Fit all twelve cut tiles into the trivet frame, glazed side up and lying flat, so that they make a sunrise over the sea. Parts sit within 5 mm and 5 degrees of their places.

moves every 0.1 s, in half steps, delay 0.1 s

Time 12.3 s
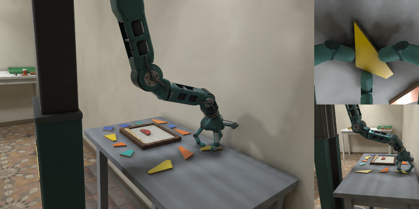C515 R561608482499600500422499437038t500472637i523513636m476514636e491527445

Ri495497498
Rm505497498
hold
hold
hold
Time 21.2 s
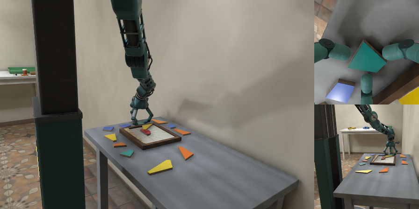C515 R479608554500600500562500422048t500468636i528516637m472516637e480513486

Rt500501499i498499499m502499499
Rt500503498i495497497m505497497
R500500500t500503500i497498500m503498500
Rt500504501
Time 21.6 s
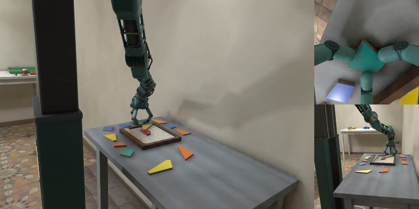C515 R479608554500600500562500422036t500473636i523513636m477513636e480513486

Rt500500501i501501501m499501501
Rt500500499i498499498m502499498
Rt500501498i496498496m505497496
Ri496498497m504498497
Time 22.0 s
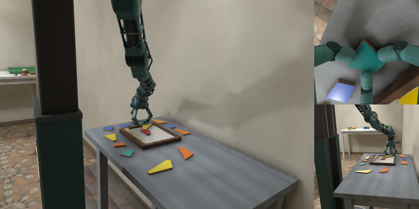C515 R479608554500600500562500422034t500475636i522513637m478513637e480513486

Rt500503499i495497498m505497498
hold
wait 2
R500496500
R500490500501496499500m505497497
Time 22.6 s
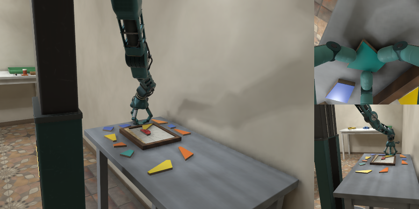C515 R479608554500600500562500422033t500475636i522513637m478513637e480513487

R503480503503482494500
R503470506505466488500
R508458510511448483500
R509454508516436477500
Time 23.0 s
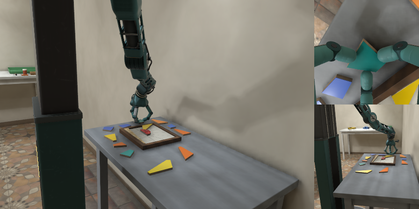C515 R479604555504600502571499430033t500475636i522513637m478513637e480515484

R509454505519432474500
R506460503521432471500
R506464497523432469500
R507470493523434466500
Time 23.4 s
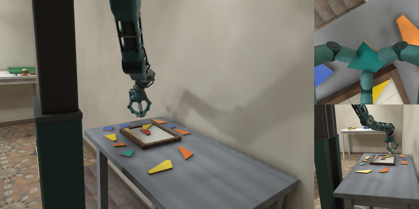C515 R481595557517596521595490469033t500475636i522513637m478513637e478519476

R505476488521434465500
R504480484520434464500
R503486479518434462500
R503490476515434463500
